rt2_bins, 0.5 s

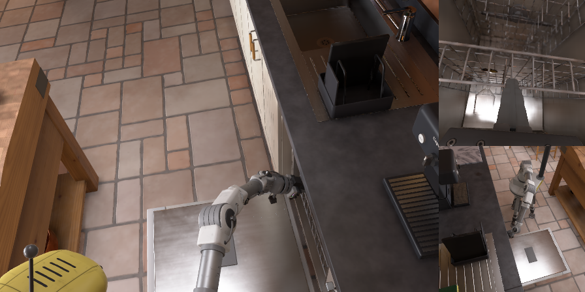R 765 99 74, 63 -53 -57, 64 77 0, 0. Camera -34 -260 1386, 45 47 -76, 61 -78 -12

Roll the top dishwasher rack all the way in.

0 130 126 128 128 128 128 255
